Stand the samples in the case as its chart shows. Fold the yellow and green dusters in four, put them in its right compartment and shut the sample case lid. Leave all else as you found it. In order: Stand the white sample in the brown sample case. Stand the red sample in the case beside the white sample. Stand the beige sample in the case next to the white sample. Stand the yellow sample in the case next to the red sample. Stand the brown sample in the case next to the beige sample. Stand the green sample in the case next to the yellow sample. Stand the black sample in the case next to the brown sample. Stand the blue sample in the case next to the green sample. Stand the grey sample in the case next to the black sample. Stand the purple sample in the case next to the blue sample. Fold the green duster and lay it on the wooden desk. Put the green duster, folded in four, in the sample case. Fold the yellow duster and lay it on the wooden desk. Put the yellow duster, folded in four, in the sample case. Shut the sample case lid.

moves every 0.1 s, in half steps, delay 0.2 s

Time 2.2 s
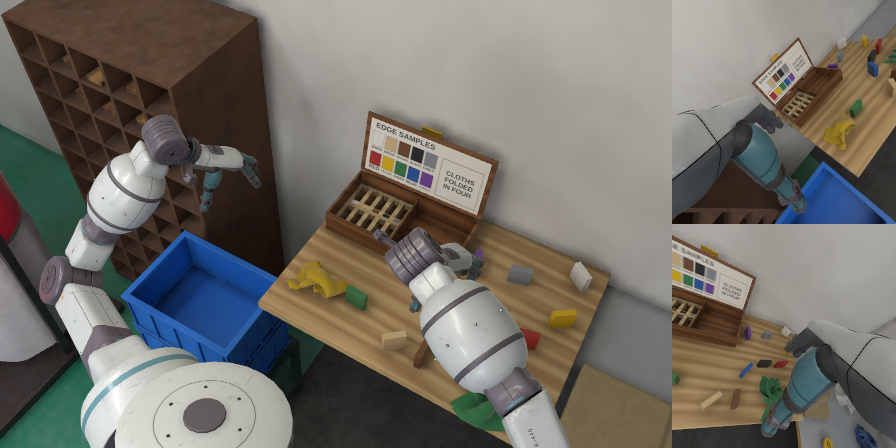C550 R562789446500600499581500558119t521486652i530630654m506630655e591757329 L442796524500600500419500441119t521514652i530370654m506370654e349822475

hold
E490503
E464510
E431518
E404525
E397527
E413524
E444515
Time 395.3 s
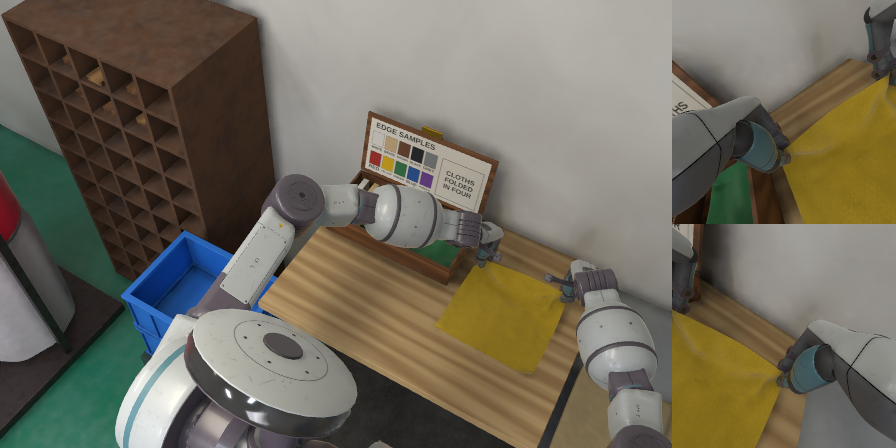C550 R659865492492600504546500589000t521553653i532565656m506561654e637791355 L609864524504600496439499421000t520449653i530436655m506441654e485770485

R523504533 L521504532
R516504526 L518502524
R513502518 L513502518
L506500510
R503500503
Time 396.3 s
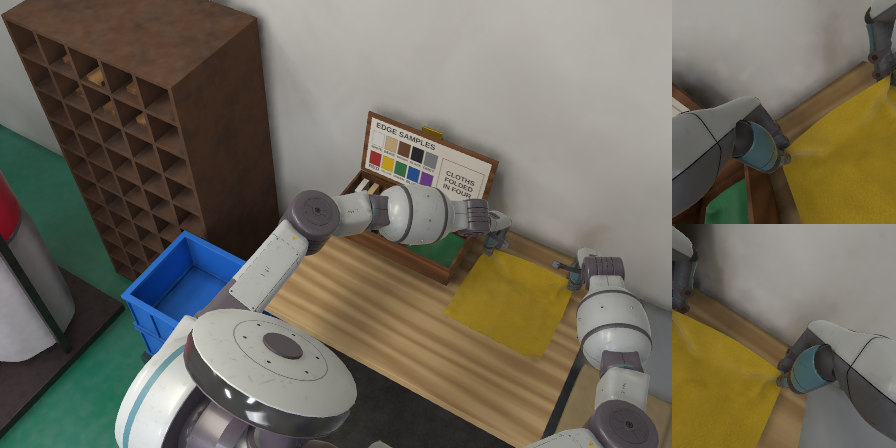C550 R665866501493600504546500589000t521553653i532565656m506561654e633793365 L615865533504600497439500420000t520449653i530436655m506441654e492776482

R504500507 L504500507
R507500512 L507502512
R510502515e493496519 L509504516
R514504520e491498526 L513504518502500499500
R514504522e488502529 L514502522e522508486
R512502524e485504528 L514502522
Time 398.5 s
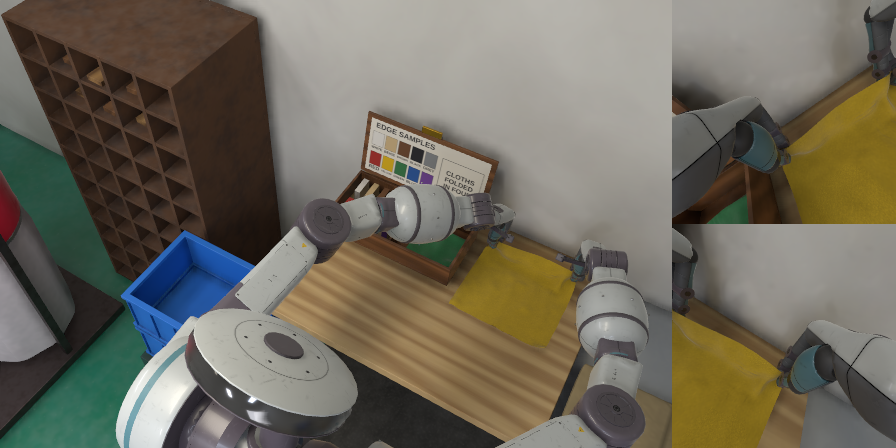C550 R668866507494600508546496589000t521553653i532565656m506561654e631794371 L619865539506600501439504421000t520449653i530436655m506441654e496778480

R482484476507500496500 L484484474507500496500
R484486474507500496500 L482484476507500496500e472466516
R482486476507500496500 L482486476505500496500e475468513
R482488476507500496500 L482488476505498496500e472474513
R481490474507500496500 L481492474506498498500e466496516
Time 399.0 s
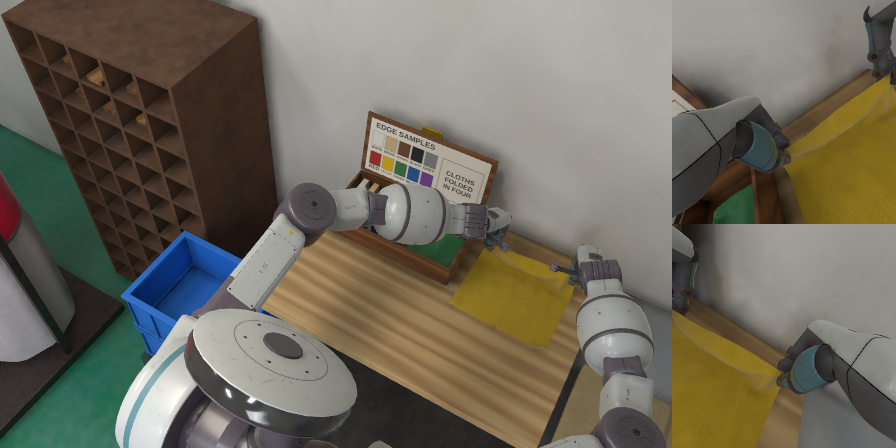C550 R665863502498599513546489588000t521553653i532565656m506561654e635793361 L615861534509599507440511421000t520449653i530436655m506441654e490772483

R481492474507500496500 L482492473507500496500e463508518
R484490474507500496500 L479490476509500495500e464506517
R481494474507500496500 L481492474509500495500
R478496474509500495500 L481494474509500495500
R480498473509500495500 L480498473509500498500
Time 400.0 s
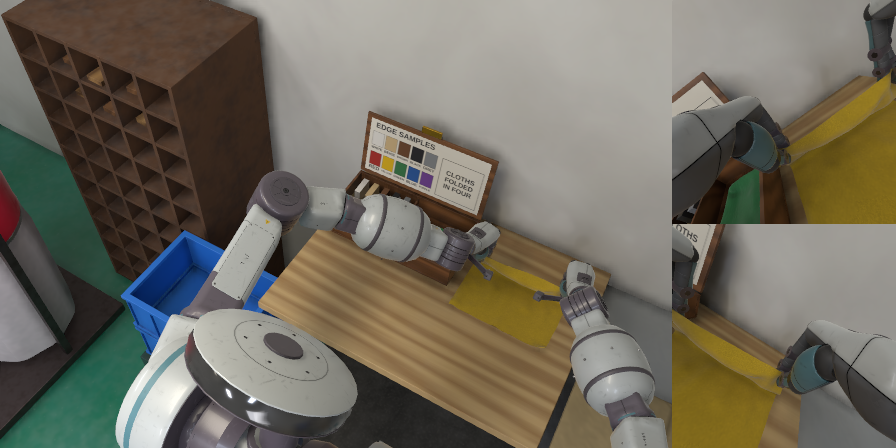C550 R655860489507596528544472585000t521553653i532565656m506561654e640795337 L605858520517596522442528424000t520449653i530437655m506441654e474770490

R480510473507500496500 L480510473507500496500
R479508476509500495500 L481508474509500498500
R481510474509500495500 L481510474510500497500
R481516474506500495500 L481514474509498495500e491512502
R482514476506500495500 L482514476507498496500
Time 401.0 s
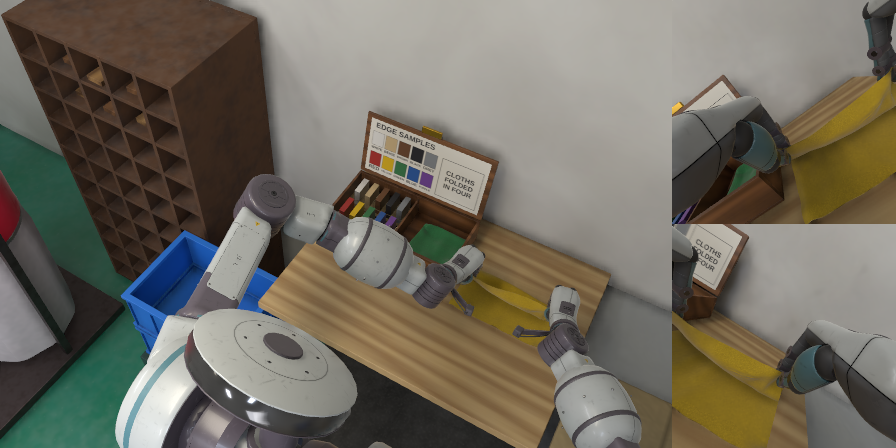C550 R646864477515590541541457580000t521553654i532565656m506561653e639805321 L596863509524590536445543428000t520449653i530436655m506441654e467775492

R485520479507500496500 L485518479507500496500
R485520482507500496500e495516478 L485520479506500498500
R486516483507500496500 L487516485506500498500
R490512488 L490514488
R492510491502500499500 L492510491504498499500
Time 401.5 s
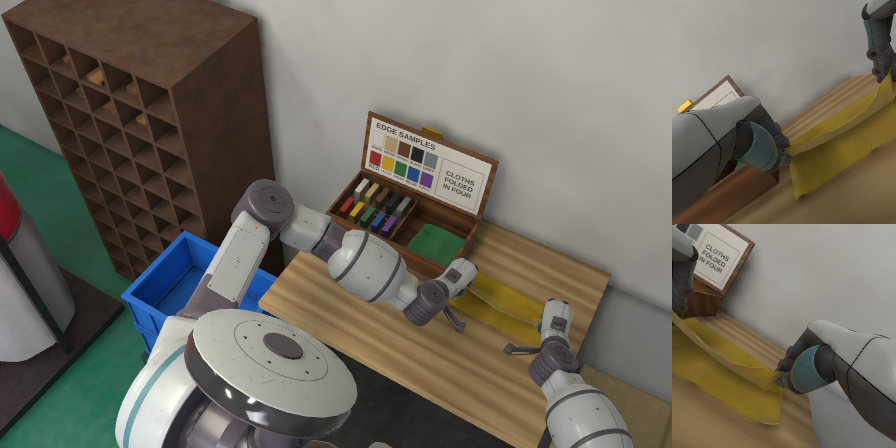C550 R642868472518587546539451578000t521553654i532565655m506561653e637809315 L592867504526587541446549431000t520449653i530436655m506441654e465780493

R497504497502500499500 L496504495
hold
hold
R500500500
hold
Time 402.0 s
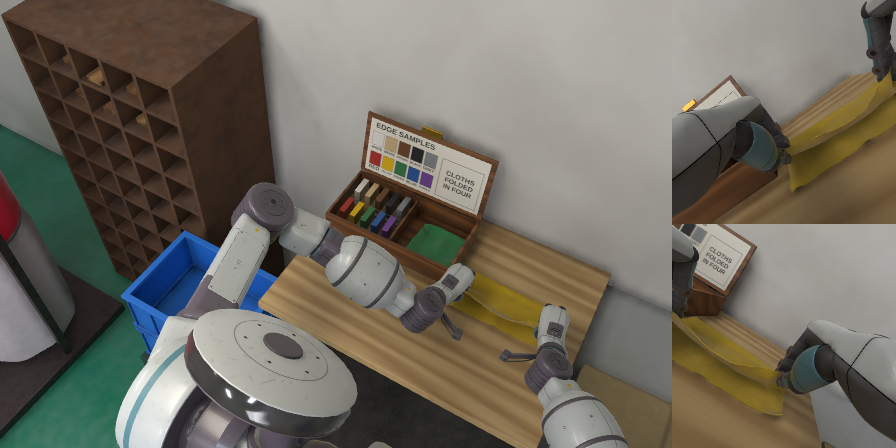C550 R641870471519586547539450577000t521553654i532565655m506561653e637811314 L591868503526586543447550432000t520449653i530436655m506441654e465781492

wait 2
R500502497502500499500 L499502498
R498504494 L499504496502500499500e503498500
R495506491503500497500 L496506493503500497500
R495506491505500496500 L495506491505502496500
R494508487506500495500 L494506490505502496500
R494508487506500495500 L493508488505500496500
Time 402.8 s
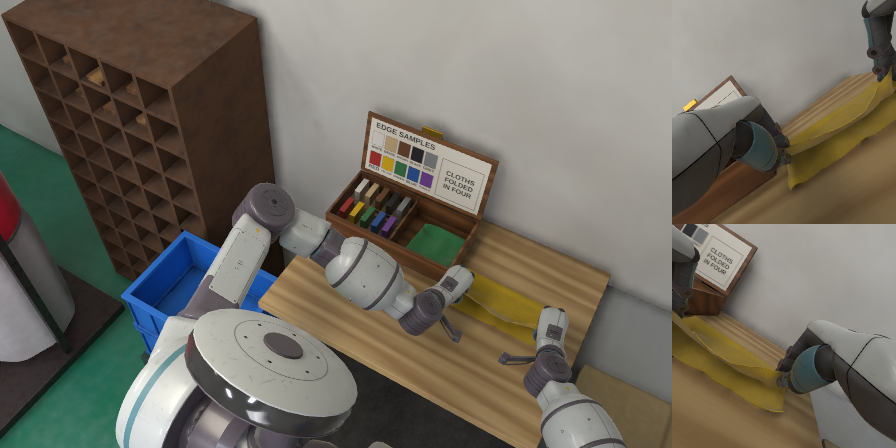C550 R640871470520585548538448576000t521553654i532564655m506561653e636812312 L591869502527586544447552432000t520449653i530436655m506441654e466782492

R493512485505500496500 L494510490506500498500
R495508488505500496500 L494510492506500498500
R495508491506500498500 L495506494505500496500
R498506494 L496504495503500497500
R497504497502500499500
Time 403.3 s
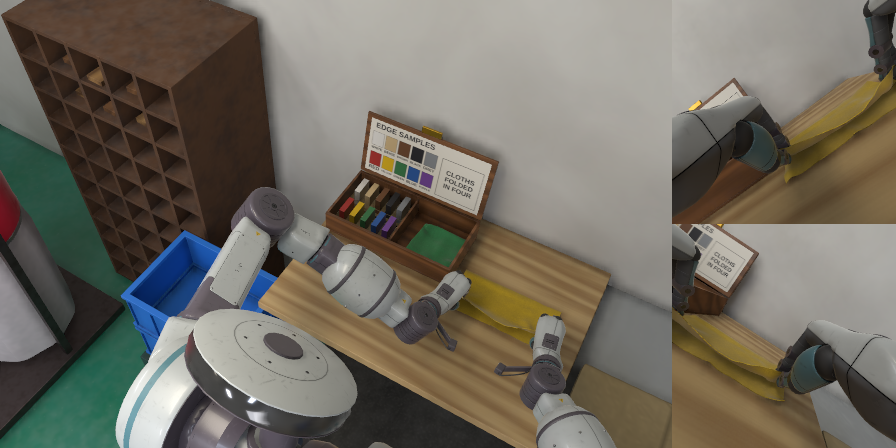C550 R639872467523582552536443574000t521553654i532565655m506561653e635815308 L589871499530583547448556435000t520449653i530436655m506441654e465785492

R500500500
hold
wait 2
Rt504529487i497479491m500494496 Lt504472488i499521491m501507496
Rt502512494i498492496m500503499 Lt503488494i500507496m500497498
Rt501493499i499507499m500513501 Lt502506499i500490500m500487500
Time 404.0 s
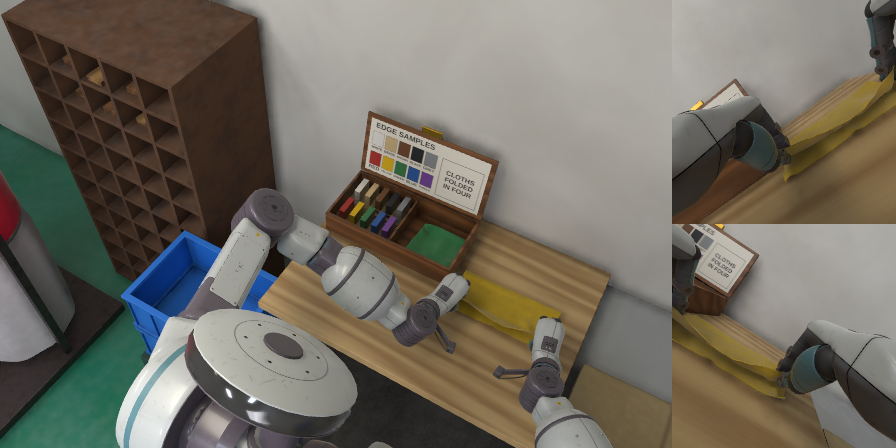C550 R639873467523582553536442573000t521553654i532565655m506561653e634816307 L589871499531582548449557436000t520449653i530436655m506441654e465786492

Rt501487500i500508498m501515501 Lt501512500i501488500m500483501
Rt502485500i499513499m500514501 Lt501514501i500485500m500484501
Rt501489501m500507501 Li500492500m500492501
Rt500496501i500505501m500502501 Lt500503500i500498499m500498500
hold
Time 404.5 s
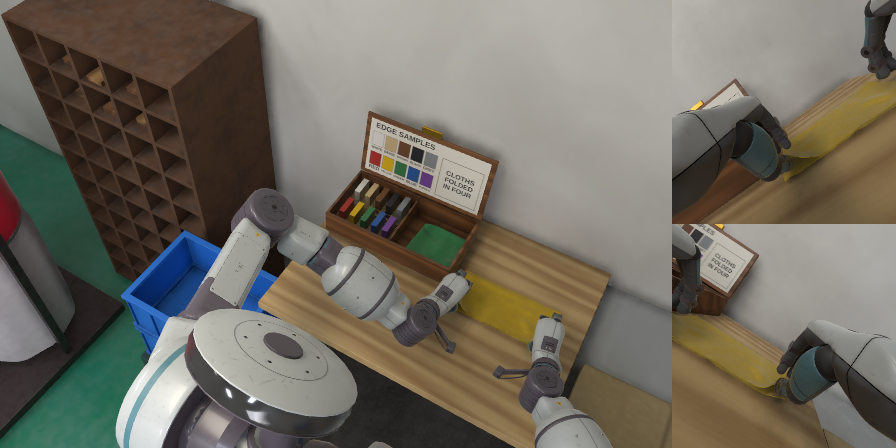C550 R639873467523582553536442573016t522540653i530575654m506577654e634816307 L589871499531582548449557436018t521460653i530422655m506423654e465786492

Rt500502500m500499500 Lt500499500i500501500m500501500
Ri500499500
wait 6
R497498497 L498498494
R495496491 L495498491e502494499
R490494485 L490494485e500492500
R487492482 L487490482e494492502
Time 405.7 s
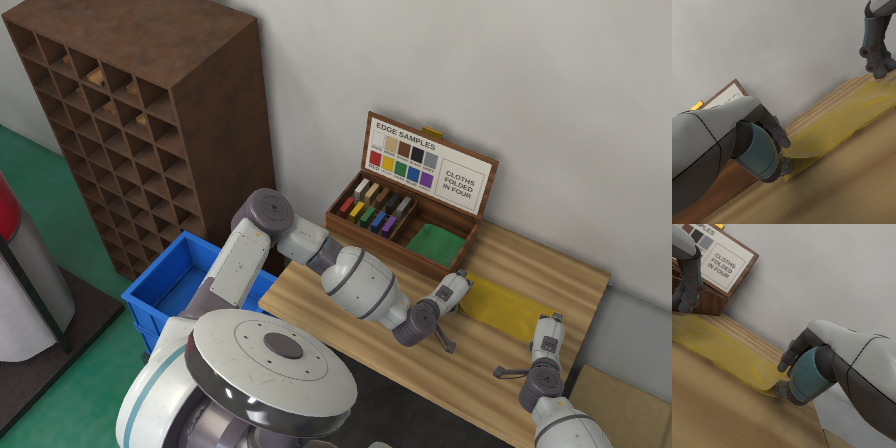C550 R639873466523582553536442573018t522539653i530577655m506578655e634816307 L589871498531582548449557436019t521461653i530422655m506423654e465786492

R486490478498498501500 L485488479498500501500e493492504
R488480479497498503500 L487480482498502504500
R490470485494494502500 L491472484495504507500
R491470489488492502500 L493472485494508508500
R495466491488492502500 L495468491492508509500e485458507
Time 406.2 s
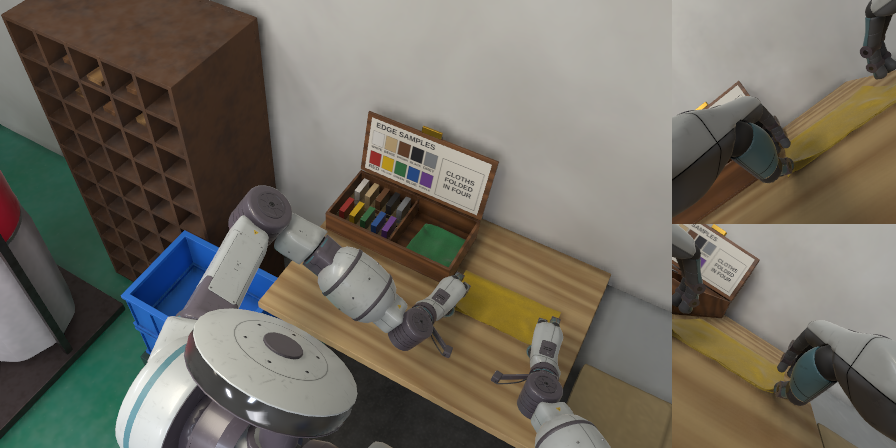C550 R636870461522582552536443574018t522539653i530577655m506578655e635812303 L586868494530583547447556436019t521461653i530422655m506423654e463782493

R495468491487492503500 L495466494492508509500e487452506
R495466491488492502500 L495466494492508509500
R495464491488492502500 L494466492492508512500
R494468492488492505500 L495466491492508512500
R496466493488492505500 L496464493492508509500
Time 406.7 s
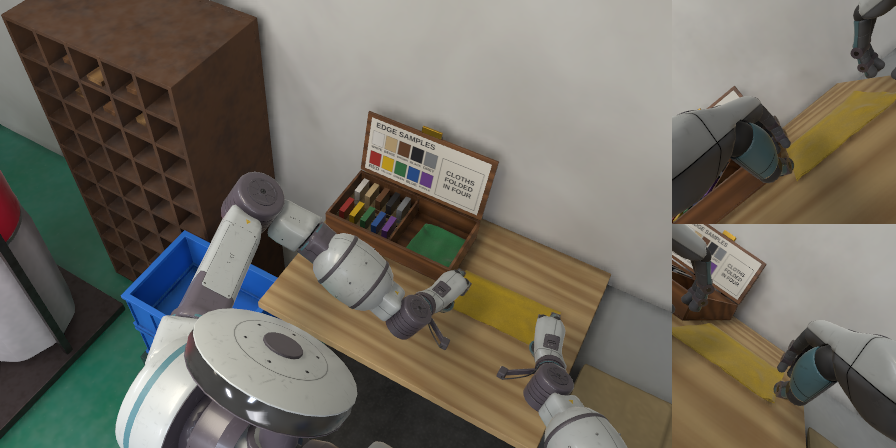C550 R634862459518587545531451582018t522539653i530577655m506578655e638801301 L584860491526588540439547437019t521461653i530422655m506423654e459772494

R496470493488492502500 L496470493492508509500e490460501
R495474494490494501500 L495474494494506508500e490462501
R496480495493496501500 L496478495495504507500e494468500
R499484496494496502500 L497486497495502504500e494480500
L499492498497502503500
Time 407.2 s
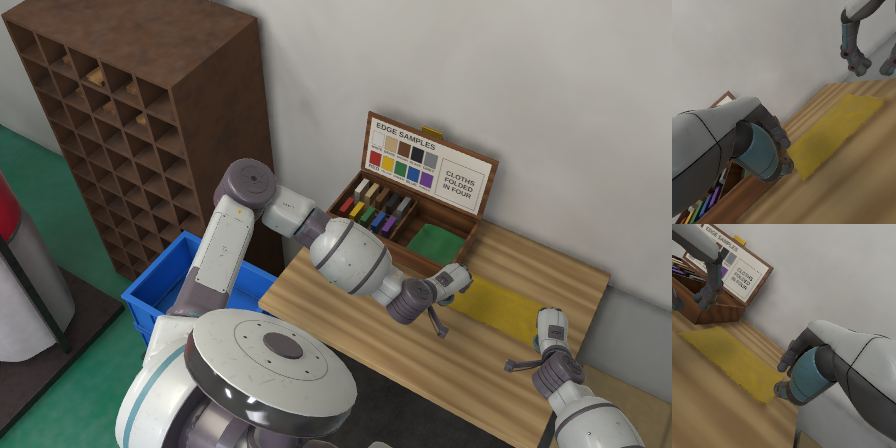C550 R632855457514592538526460588018t522539653i530577655m506578655e640794301 L583853489521592533431538438019t521461653i530422655m506423654e457763495

hold
L500502500
hold
hold
hold
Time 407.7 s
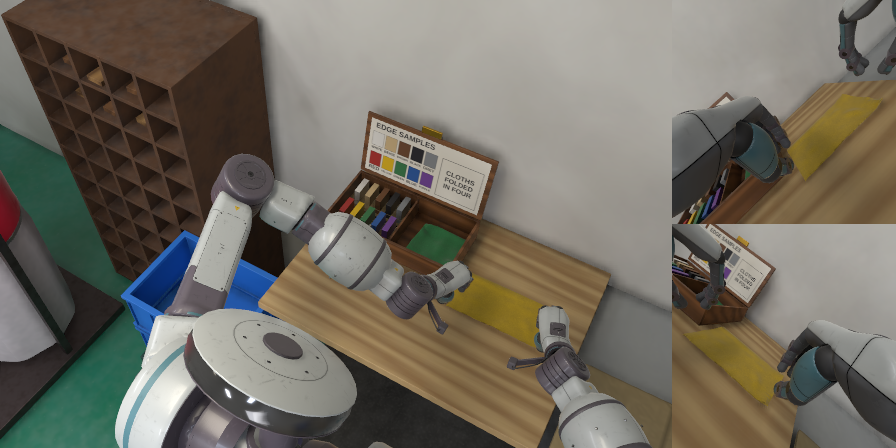C550 R632853456512592536525462589018t522539653i530577655m506578655e640792301 L583851489520593531430536438019t521461653i530422655m506423654e456761495

R500500506499496498500t500498500i500501500m500501500 L503500500500504500500t500502500i500498500m500498500
R502500512496490498500t500495500i500505500m500505500 L506500500500510503500t500506500i500494500m500494500
R504500520493482498500t500492500i500508500m500508500 L508502501497518505500t500509500i500491500m500491500
R505502527493476498500t500490500i500511500m500510500 L513502500496522508500t500510500i500490500m500490500
R504502533490472498500t500492500 L514504498496526508500e494476500
R504502536490470498500e511460551 L519502497496530508500i500497500e500470497
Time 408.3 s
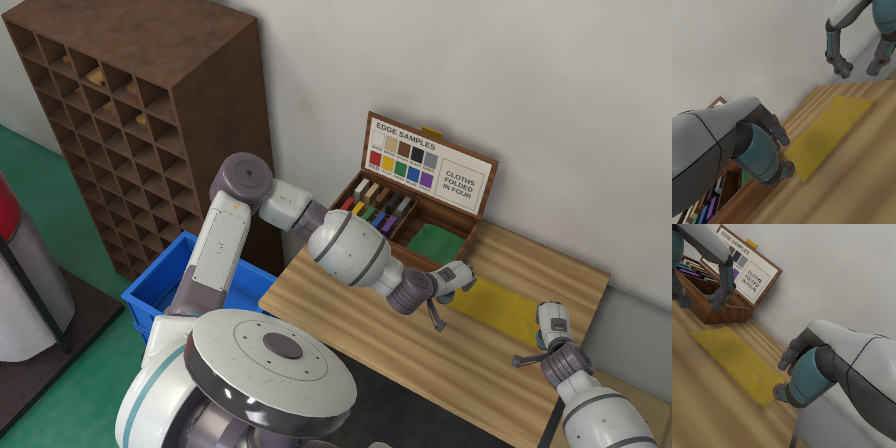C550 R633853460510594534515465592033t521532653i530585655m506585655e641790305 L584852488520594528423533445035t521470653i530414655m506414654e455759495

R505500537490468498500m500502500 L517502499495532509500e502468496
R507500539489466496500 L517502499495534509500e508464494
R508502538489466496500 L517502499495532509500
R508500538489468496500 L518502500495532509500
R507502536489468496500 L520502499495532509500
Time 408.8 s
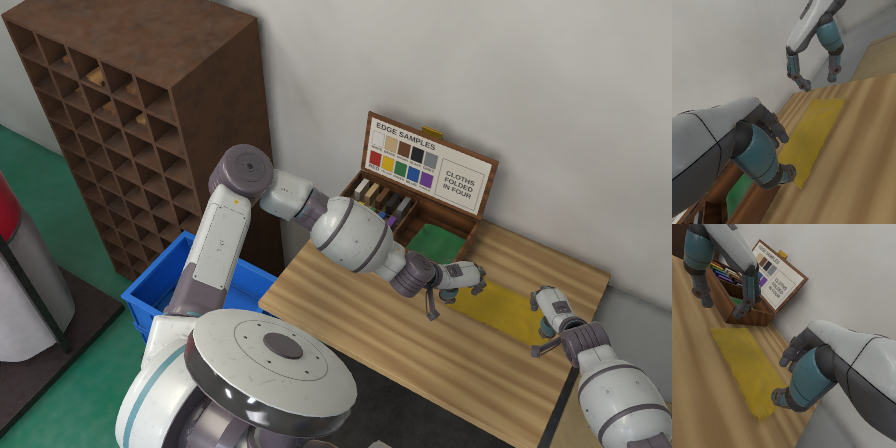C550 R634854469504596527487474596042t521527653i530589655m506589655e643780319 L589853487518596521408524468042t521473653i530411655m506411654e457751493

R505502537489466496500 L520504496495532509500
R504502539489466496500 L519504497495532509500
R504502539489468496500 L519504497495532509500
R502504537489468496500e489512574 L519504497495532509500
R500506534489468496500e487508571 L517502499495530509500
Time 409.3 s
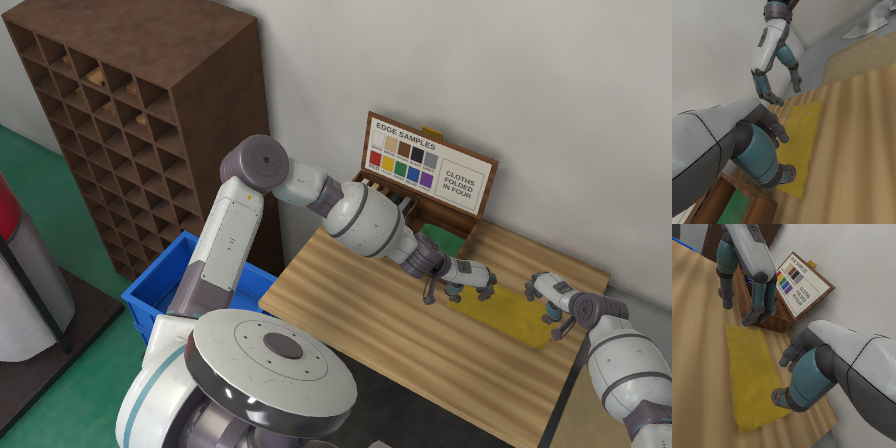C550 R635855478501598519459483590042t521527653i530589655m506590655e642783335 L593854486514598512401515494042t521473653i530411655m506411654e469737487

R498504525492476496500 L516498500497522505500e577444446
R497504515493484498500 L510500499498514504500e544478471
R499504511496488498500 L503504500498510507500e519502492
R496502511496488498500 L500506500498510507500
R497504513496490498500 L503504500500512506500
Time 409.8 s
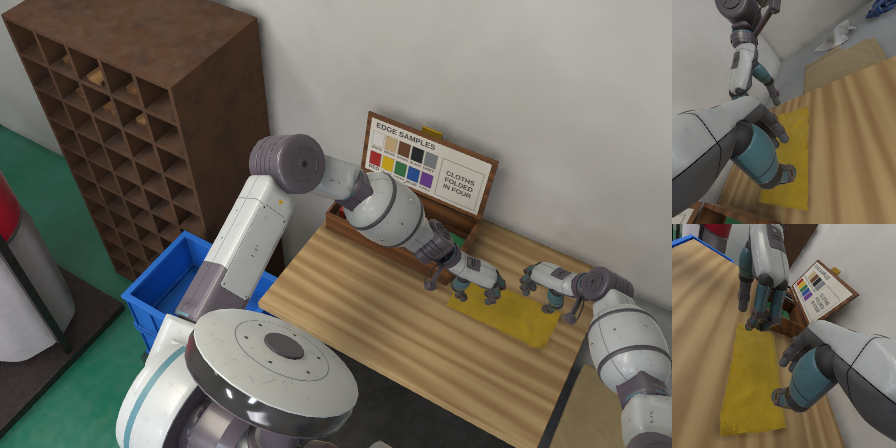C550 R635856483499599512442490581042t521527653i530589655m506590655e640785348 L596855485511599508401510512042t521473653i530411655m506411654e484726477

R499500517496488498500 L510498499500514506500
R492514528493482498500 L522510495498518507500
R482524544490474498500 L536520490496526508500e546534490
R474534553489470496500 L548530489495530509500
R468540553489470496500 L552536487495532509500
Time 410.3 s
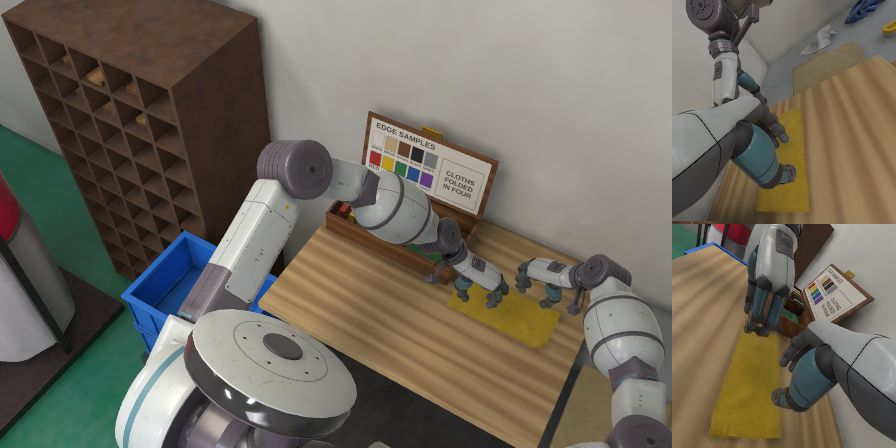C550 R633858489499600508431494572042t521527653i530589655m506590655e636788360 L600857484507600505404505527042t521473653i530411655m506411654e490730475

R466538544491472495500 L548536486496530508500e543580501
R468530537492476496500 L542532485498526507500e529584507
R476522528493482495500 L529524491498518507500e521568503
R480518522495486497500 L524516491498512504500e520546496
L513510494500506503500
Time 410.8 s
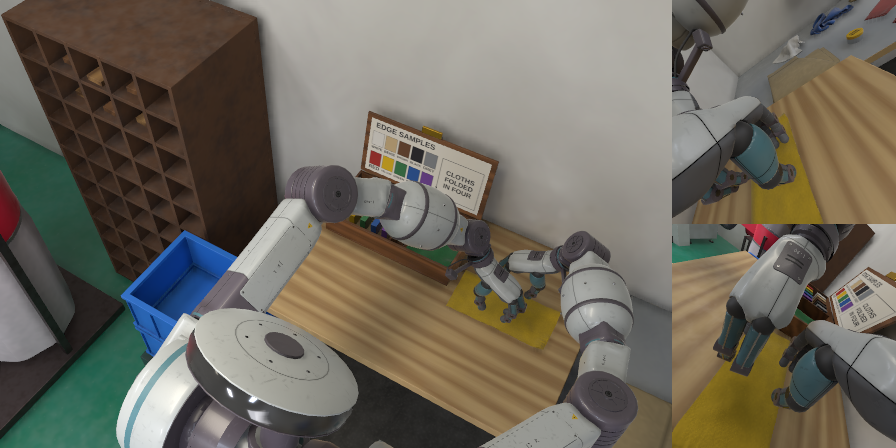C550 R626866499501600500416501554042t521527653i530589655m506590655e625792382 L611865481499600501413499549042t521473653i530411655m506411654e501748474

hold
hold
hold
hold
hold
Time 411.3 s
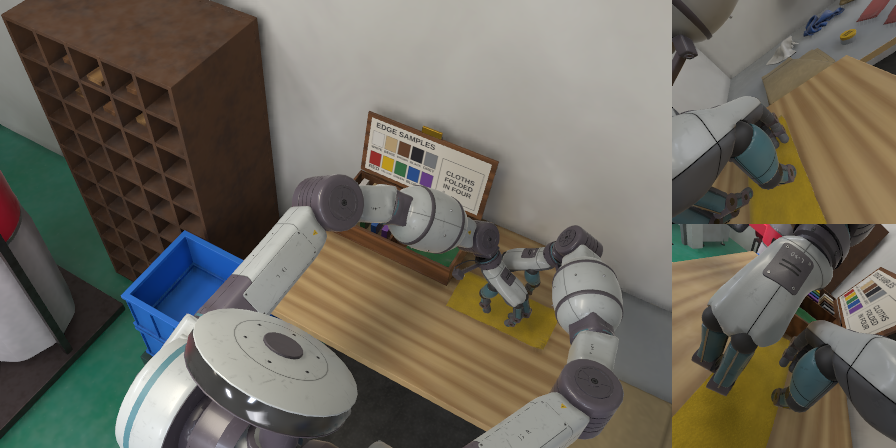C550 R625868500502600499414502552042t521527653i530589655m506590655e623792385 L613866480498600501414498551042t521473653i530411655m506411654e503751473

hold
L500500503
R500500500
hold
L500502500
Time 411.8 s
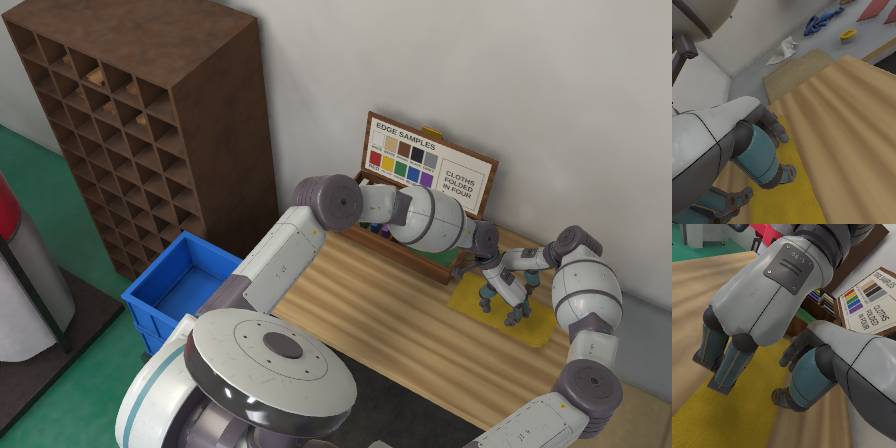C550 R625868500502600499414502552042t521527653i530589655m506590655e623792385 L612866481498600501414498551042t521473653i530411655m506411654e502751474

hold
hold
R500504500 L502502499
R500506500 L503506500e495514507
R499512498 L503512500500502500500e494522508
R500516500 L501516502e492526509
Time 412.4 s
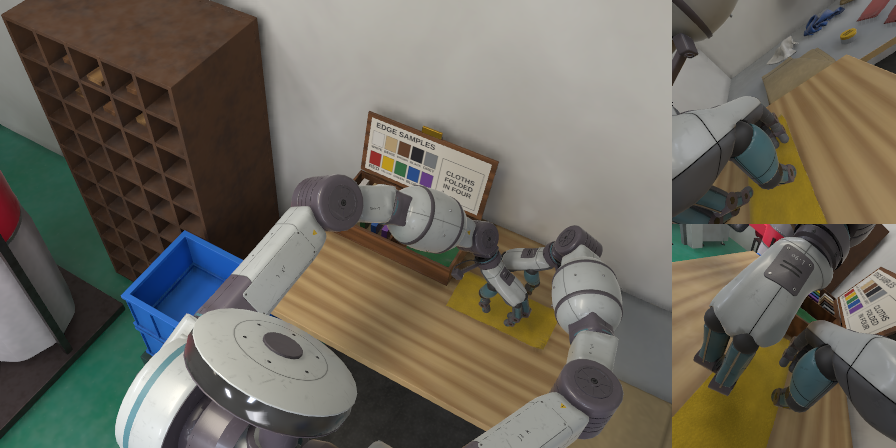C550 R625868500502600499414502552042t521527653i530589655m506590655e623792385 L613867481498600501414498551042t521473653i530411655m506411654e502751474

R500516500 L505514503e498522504
R500520497500498500500 L504518502e497526505
R500522497 L503520500e497526505
R502516499 L503516500e497522505
R500512500 L503512500e495518504
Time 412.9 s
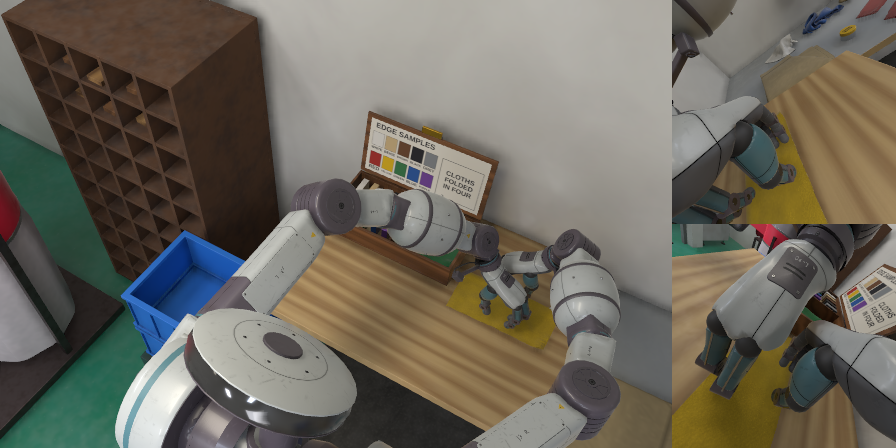C550 R624872500502600499414502551042t521527653i530589655m506590655e622795385 L613871481498600501414498552042t521473653i530411655m506411654e501759476

R500510497 L501510502e495516504
hold
L500502500
R500500500
hold
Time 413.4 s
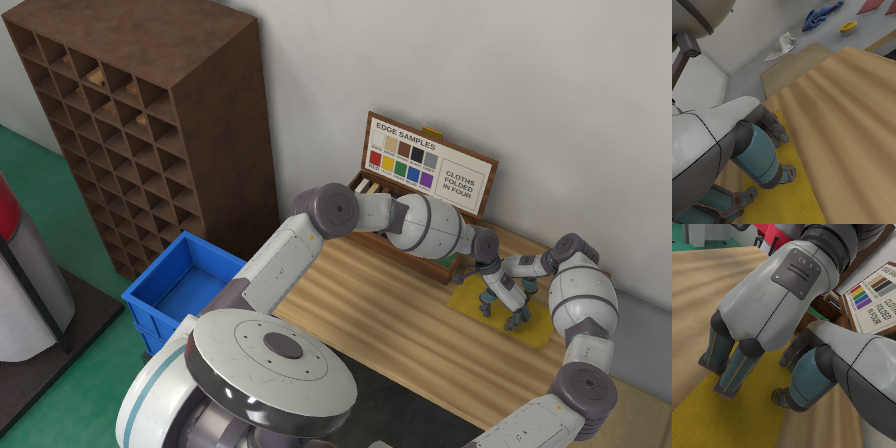C550 R625875500502600499414502551042t521527653i530589655m506590655e622796385 L614873482498600501414498552042t521473653i530411655m506411654e501762476

hold
hold
hold
hold
L499498498
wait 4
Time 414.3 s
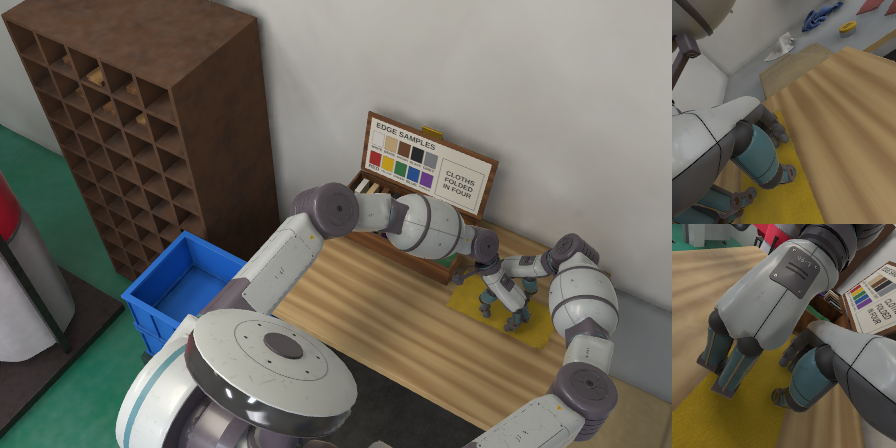C550 R625875500502600499414502551042t521527653i530589655m506590655e622796386 L614873481498600501414498552042t521473653i530411655m506411654e501761476

R500504500 L500504500
R500506500 L500506500
R500510500 L502510499
R500508500 L500508500
R500508500 L500508500
R500510500 L498510501
hold
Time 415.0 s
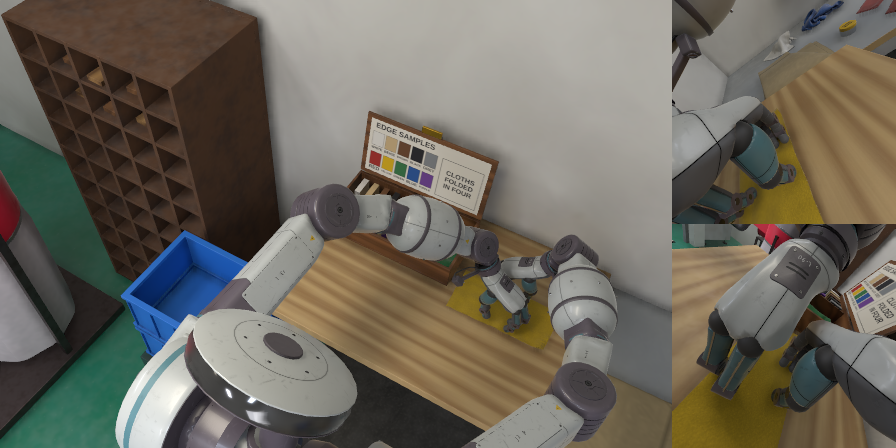C550 R625876500502600499414502551042t521527653i530589654m506589655e621797386 L614874481498600501414498552042t521473653i530411655m506411654e501762476

L500508500
R503508500 Li500499500
hold
R503510500
L498508501
hold
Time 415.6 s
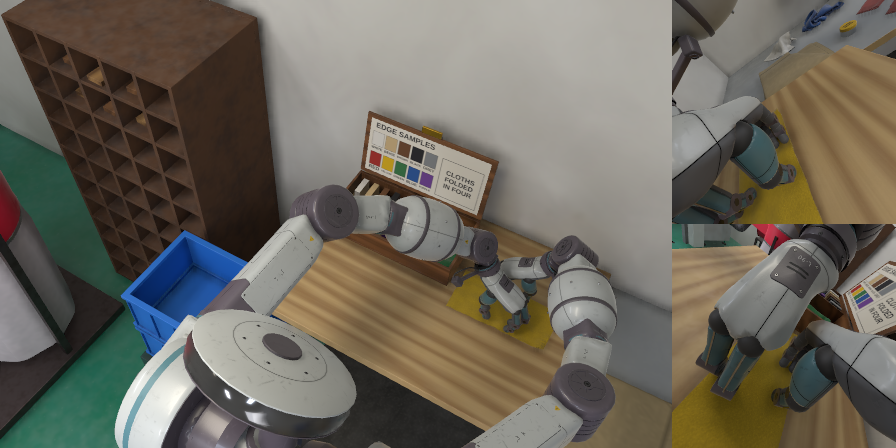C550 R624876500501600500414501551041t521527653i530589654m506589654e621797386 L614875481499600501414499551042t521473653i530411654m506411654e501763477

Ri500501501
Li500499501
hold
Ri500502501
Rt500504500i500496500m500497500 L501510502t500497500i500502500m500503500
Rt500506500i500494500m500495500 Lt500496500i500505500m500505500
R503508500i500494500m500495500 Li500506500
Rt500505500i500494500m500495500 L498508501t500497500m500505500
R503510500t500505500i500493500m500495500 Lt500497500i500506500m500505500
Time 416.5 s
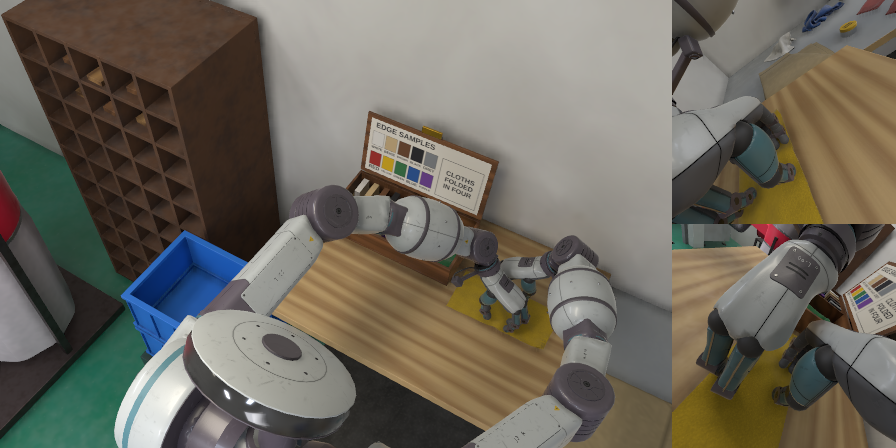C550 R624876500501600500414501551035t522531653i530586655m506586655e621797386 L614875481499600500414499552037t521471653i529413655m506414654e501763477

Ri500493500m500495500 Lt500497500i500506500m500505500
Rt500504500i500493500m500495500 L500510503t500497500i500506500m500505500
R504510499t500505500i500493500m500495500 L500510503t500497500i500506500m500505500
Rt500505500i500492500m500495500 Lt500496500i500506500m500505500
R504510499t500505500i500497499m500495500 Li500506500m500505500
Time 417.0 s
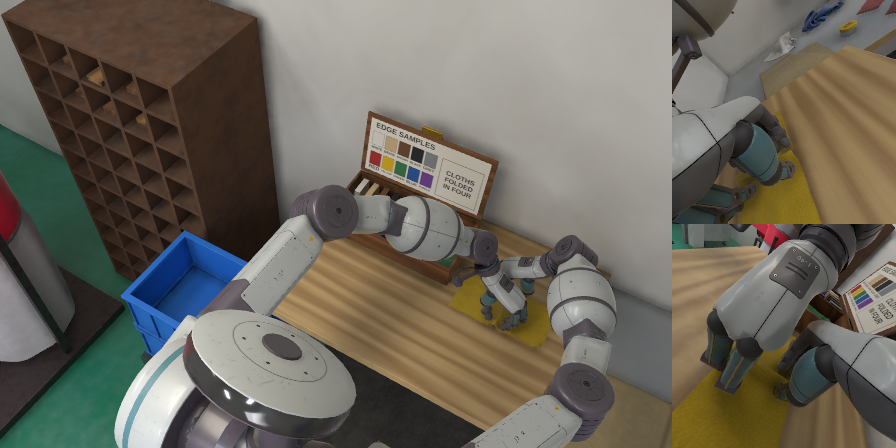C550 R624876500501600500414501551021t522537654i530578655m506578655e621797386 L614875481499600501414499552025t521467653i529421655m506421654e501763477

Rt500506500m500495500 Lt500496500i501506500m500505500
Rt500506500m500494500 Lt500496500i501506500m500505500
R503508500t500506500m500494500 Lt500496500i500506500m500505500
Rt500506499m500494499 Lt500496500i500506500m500505500
Rt500507499m500494499 Lt500496500i500507500m500505500
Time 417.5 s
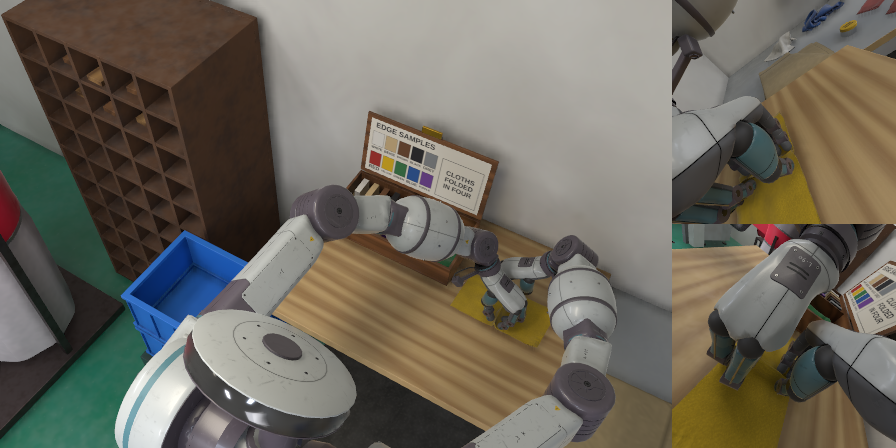C550 R624876500501600499414502551008t522544654i530574654m506571655e621797386 L614875481499600501414499552012t521461653i530430655m506429655e501763476

Rt500507499m500494499 Lt500495500i500507499m500505500
R503510500m500495500 Lt500495500i500506499m500506500
Rt500505500m500496500 Lt500494500m500506500
Rt500506500 Lt500498499i500503499m500502499
Rt500507498i500497499m500497499 Lt501485496i499511496m500505497
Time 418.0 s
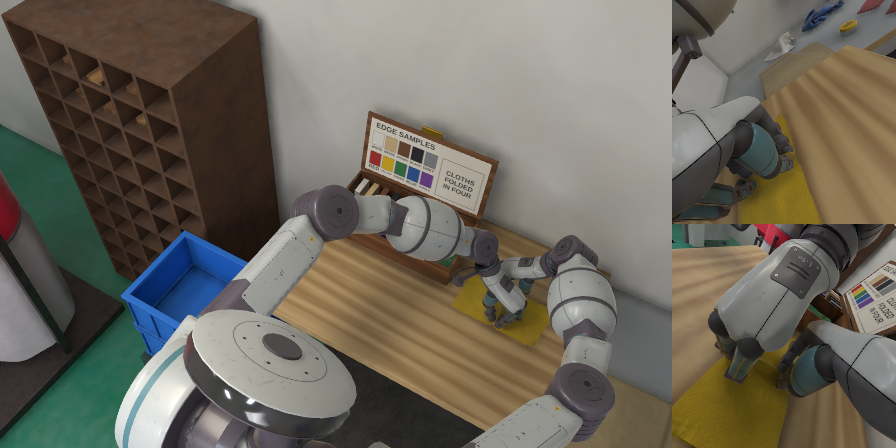C550 R624876500502600499414502551000t522549654i530574654m506563655e621797386 L614875481499600501414498552002t521458654i530436655m506436655e501763476

Rt501519492i500488496m501493496 Lt503473490i499519492m501509495
Rt503530486i500481493m501488494 Lt504465486i498524489m501512494
Rt503533485i500481493m501488494
Li493518491
Li496520490
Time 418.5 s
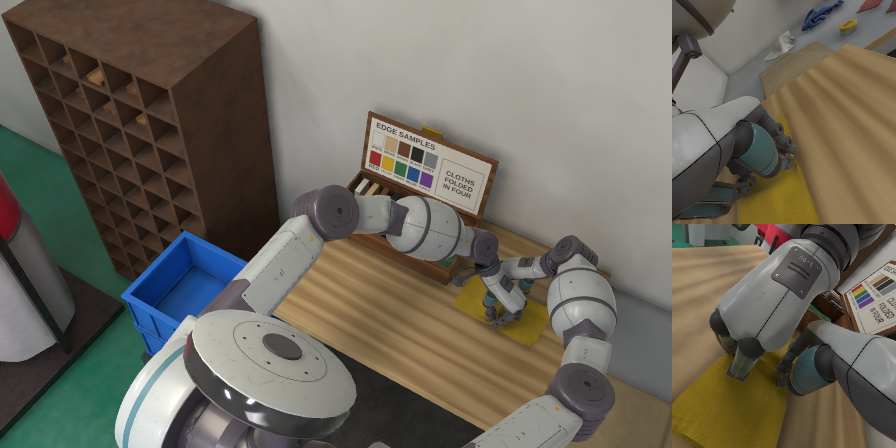C550 R624876500502600499414502551000t522552653i530569653m505562654e621797386 L614875481498600501414498552000t520456653i532440654m506438654e501763476

Ri498484493 L500510500
hold
R501510502
hold
hold
hold
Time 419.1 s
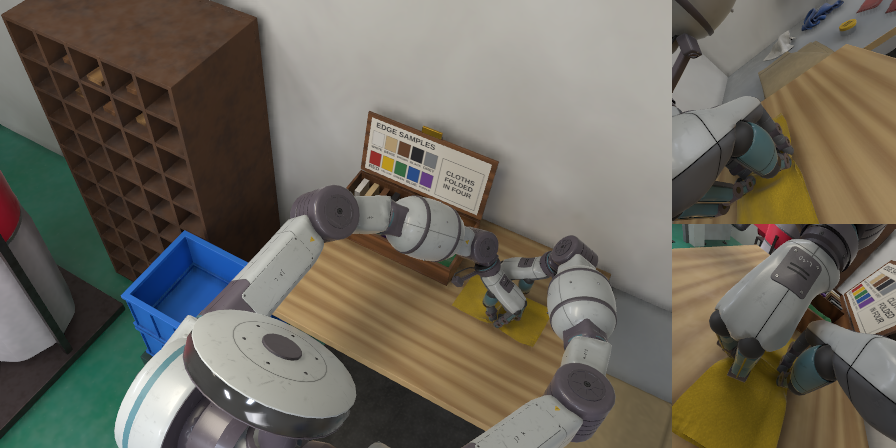C550 R624877500501600499414502551000t522553653i529570653m505562654e621797386 L614875481498600501414498552000t519455653i531439654m505439654e501763476

R503510500
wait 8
R504504502 L500504500
R503498500 L500498500e491502505
R503488500 L500488500e488500507
R503476500 L498478501e488494507
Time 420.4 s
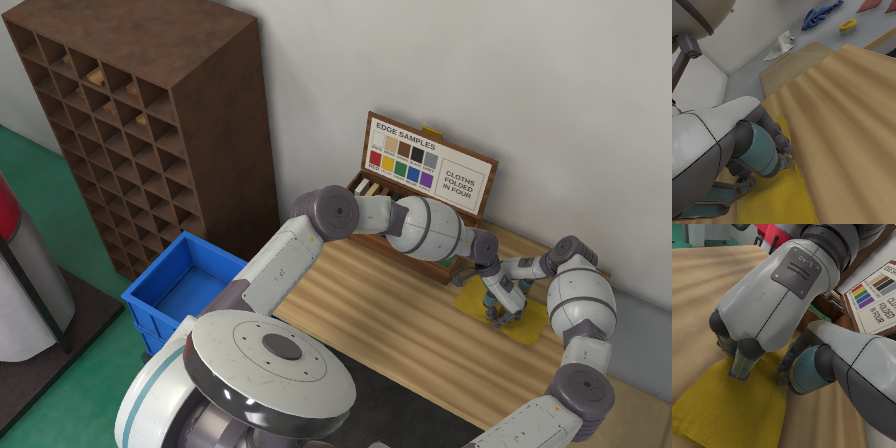C550 R624876499502600499414502551000t522553653i529570653m505562654e621797386 L614875481498600501414498552000t519455653i531439654m505438654e501763476

R500466503 L500466500e485488507
R498462501 L499464498e482492510
R500464500 L500464500e481494511
R501464502 L500466500e481496511
R501464502 L500464500e481496511
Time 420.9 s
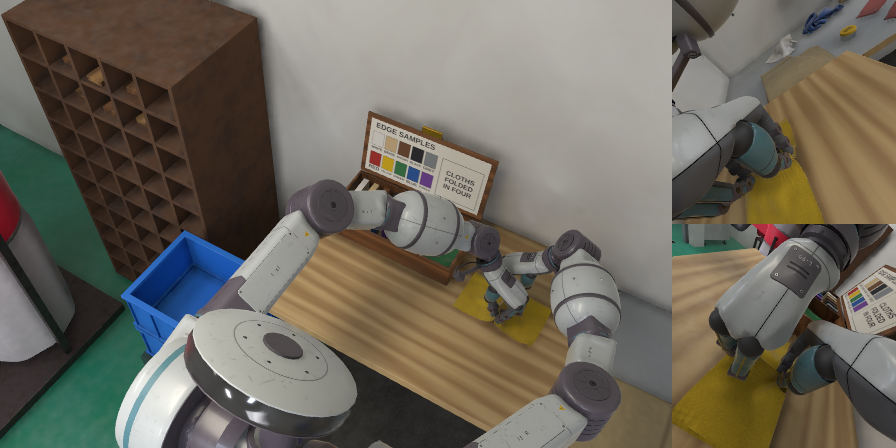C550 R624869500502600499414502551000t521553653i529569653m505562655e623793384 L614868481498600501414498552000t519455653i531438655m505438654e497761479

R500462500 L500462500e481496511
R500464500 L498462501
R500464500 L499464498
R501462502 L502462499
R500462500 L502462499
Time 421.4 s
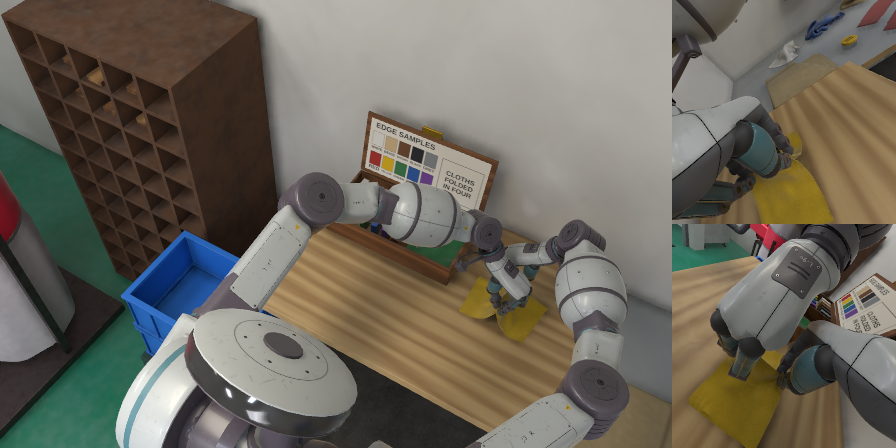C550 R625860500502600499414502551000t521553653i529569653m505562655e625788383 L614858481498600501414498552000t519454653i531439655m505438654e493758481

R500466500 L500466500
R501464502e503478500 L500462503
R500464503e501476502 L500462503
R498462504 L498464504
R496466508 L496466508
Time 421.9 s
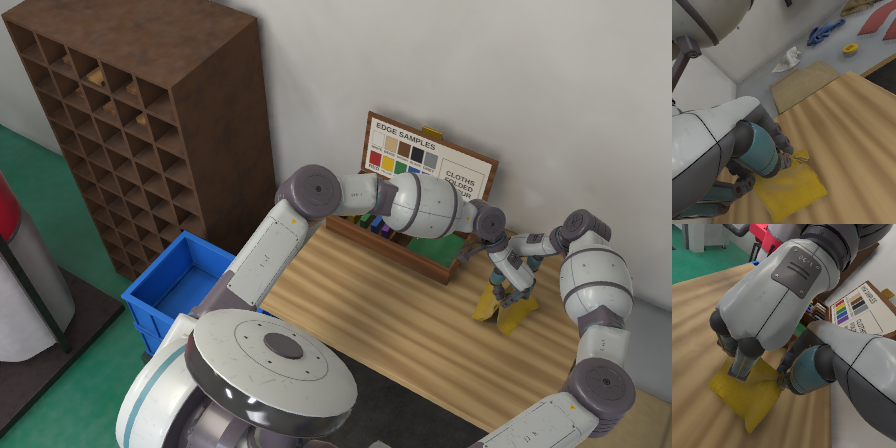C550 R625850500502600499414502551000t521553653i529569653m505562655e626783383 L614848482498600501414498552000t519454653i531439655m505438654e492752481

R496466514 L494468515
R494472521503500500500 L492472522502500499500
R492480528504502499500 L491480526505500496500
R490488532506502498500 L490486532505502496500
R490490535 L490490535505502496500
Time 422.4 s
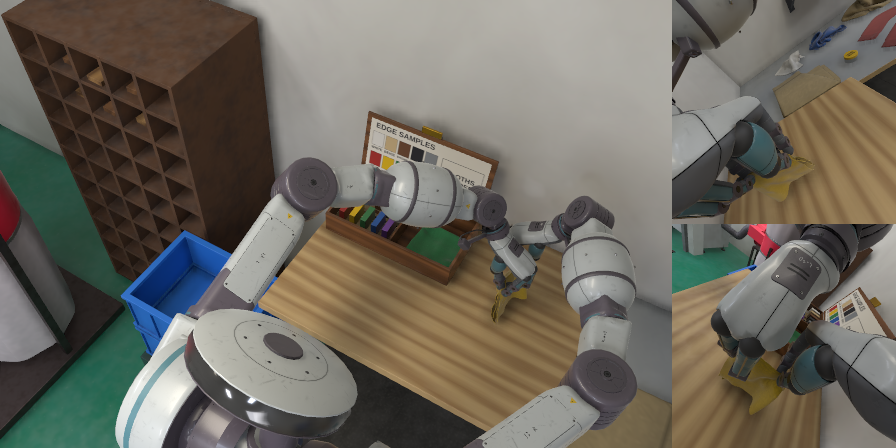C550 R624842503502600500414501551000t521553653i529569653m505562655e624780385 L613840485499600502414498552000t519454653i531439655m505438654e489748481

R490496535505500496500 L488496536505500496500
R488498536505500496500 L488498536505500496500
R488498536506502498500 L488498536
R490498535506502498500e482494525 L490498535503502497500
R490500535e479494525 L489500533505500496500
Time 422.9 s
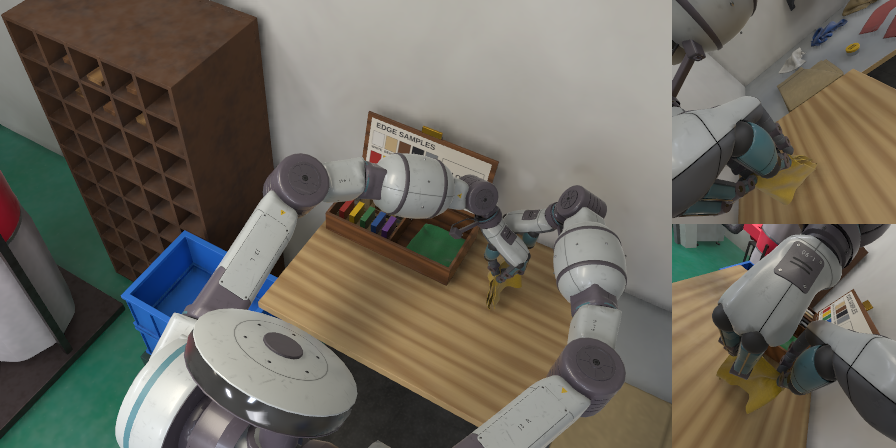C550 R621840512504600504415502552000t521553653i529569653m505562655e620780392 L610838494502600506415499553000t519454653i531439655m505438654e485749483

R488498536506500498500e479496528 L488500536505500496500
R488500536506500498500 L487500537505500496500
R490496537506500498500 L488496536505502496500
R490498535505502496500 L487498534
R489500533505502496500 L487500534503500497500
